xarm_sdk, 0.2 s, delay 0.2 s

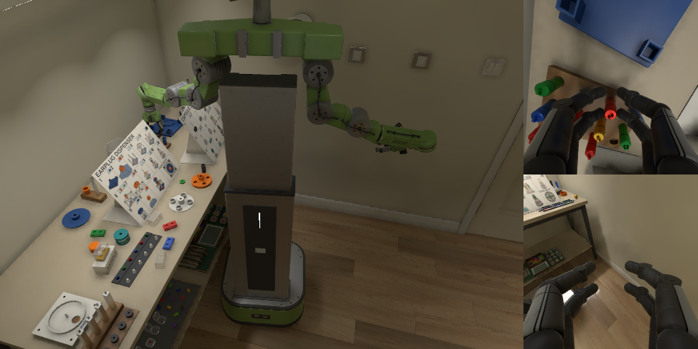R 264 -546 155, 67 51 -54, 60 -80 0, 40, tips 18 -28 147, 18 28 146, -18 28 146, -18 -28 147. L 403 627 62, 0 0 -100, 17 -99 0, 14, tips 18 15 147, 18 -15 147, -18 -16 147, -18 17 147. Base. Camera -1191 -113 1150, 76 8 -64, 9 -100 -1
right.set_servo_cartesian([264.3, -546.2, 154.9, 179.9, -57.5, 37.3])
right.set_gripper_position(271)
right.move_thumb(18.4, -28.1, 146.6)
right.move_index(18.4, 28.1, 146.5)
right.move_middle(-18.4, 28.1, 146.2)
right.move_ring(-18.4, -28.0, 146.6)
left.set_servo_cartesian([403.3, 627.2, 62.1, -179.9, 0.1, 9.8])
left.set_gripper_position(92)
left.move_thumb(18.4, 14.9, 146.6)
left.move_index(18.4, -14.7, 146.7)
left.move_middle(-18.4, -16.4, 147.4)
left.move_ring(-18.4, 16.9, 147.4)
base.move(0.0, 0.0, 0.0)

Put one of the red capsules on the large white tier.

right.set_servo_cartesian([264.0, -546.1, 155.0, 179.8, -57.5, 37.3])
right.set_gripper_position(272)
right.move_thumb(18.4, -27.5, 146.9)
right.move_index(18.4, 28.6, 146.4)
right.move_middle(-18.4, 28.4, 146.2)
right.move_ring(-18.4, -28.0, 146.0)
left.set_servo_cartesian([401.2, 627.3, 96.1, -180.2, -0.1, 6.8])
left.set_gripper_position(96)
left.move_thumb(18.4, 15.3, 147.0)
left.move_index(18.4, -15.1, 146.8)
left.move_middle(-18.4, -13.5, 146.4)
left.move_ring(-18.4, 13.3, 146.3)
